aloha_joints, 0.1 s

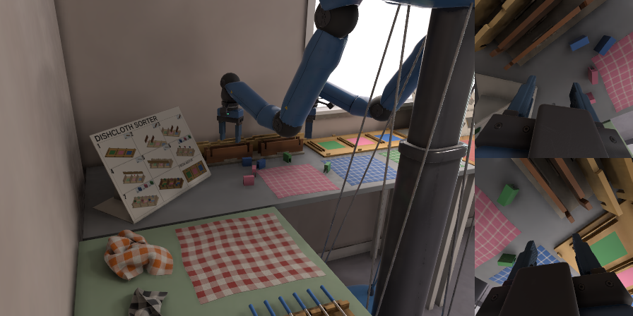R joints -23 22 85 -1 -107 -34, 524 -29 112, 0 -1 -100, 84 -54 0, 61. L joints 16 19 93 0 -112 -66, 522 344 137, 0 1 -100, -76 -65 0, 59. Torso joints 741. Base. Camera -789 868 629, 85 -36 -38, -39 -92 0
[0.280, 0.331, 1.630, -0.006, -1.961, -1.149, 0.63, -0.403, 0.378, 1.478, -0.009, -1.862, -0.599, 0.65, 0.741, 0.000, 0.000, 0.000]

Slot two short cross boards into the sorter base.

[0.274, 0.340, 1.607, -0.003, -1.944, -1.206, 0.60, -0.415, 0.398, 1.444, -0.009, -1.849, -0.631, 0.60, 0.741, 0.000, 0.000, 0.000]
